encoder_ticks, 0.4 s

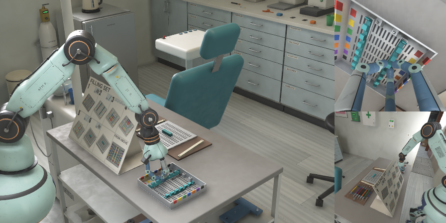R joints 33 36 108 -17 23 -107, 403 -324 29, 5 -23 -97, 2 97 -22, 9, tips 0 -15 146, 9 6 145, -11 6 145. Torso joints 305. Base. Camera -466 -1467 1015, 56 70 -44, 77 -63 -3
2427,2462,3274,1858,2305,830,9,0,-15,146,9,6,145,-11,6,145,305,0,0,2048

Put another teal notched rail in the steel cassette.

2427,2469,3275,1852,2297,836,0,0,-5,142,5,-1,142,-7,0,142,305,0,0,2048
